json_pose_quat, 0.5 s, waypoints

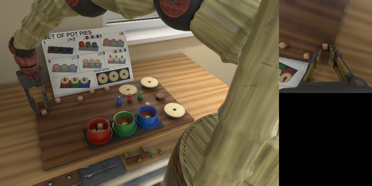R 671 466 46, 1 -1 -100, -37 93 -1, 33. Base. Camera -113 337 651, 74 -31 -59, -34 -94 6
{"arm": {"position": [0.671, 0.466, 0.046], "rotation": [0.002, -0.190, 0.982, -0.004], "gripper": 0.033}, "base": [0.000, 0.000, 0.000]}

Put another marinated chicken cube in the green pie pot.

{"arm": {"position": [0.670, 0.466, 0.043], "gripper": 0.018}, "base": [0.001, 0.000, 0.000]}
